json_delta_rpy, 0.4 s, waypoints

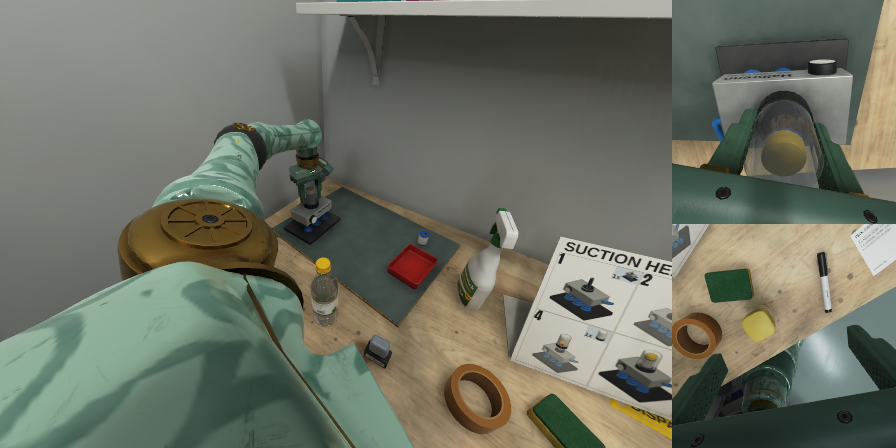R 465 -148 297, 0 0 -100, 9 -100 0, 110. L 321 736 137, 0 0 -100, -99 -14 0, 49. Base. Head 62 41. Camera 68 75 617, 36 67 -65, 88 -47 0

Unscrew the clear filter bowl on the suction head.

{"right": {"position": {"x": 0.4, "y": -0.3, "z": -0.1}}, "left": {"position": {"x": 0.9, "y": -1.0, "z": 1.5}, "rotation": {"roll": -0.2, "pitch": 0.4, "yaw": 53.7}, "grip": 0.36}, "base": {"forward": 0.1, "left": 0.3, "turn_left": 0.0}}
